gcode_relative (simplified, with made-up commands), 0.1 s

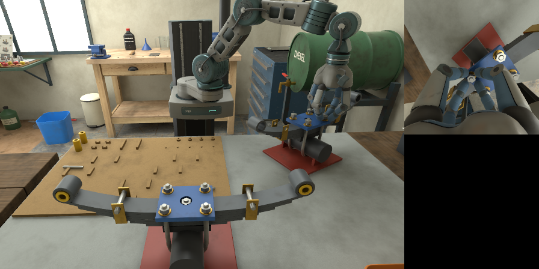R 486 438 167, 0 0 -100, -85 -53 0, 24, tips 0 -22 158, 22 0 158, 0 21 157, -22 0 157. Base. Camera 1216 36 487, -89 1 -46, 2 100 -2

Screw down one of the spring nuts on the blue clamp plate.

G91 G1 X0.0 Y0.0 Z0.0 A0.0 B0.0 C0.0 S23.9
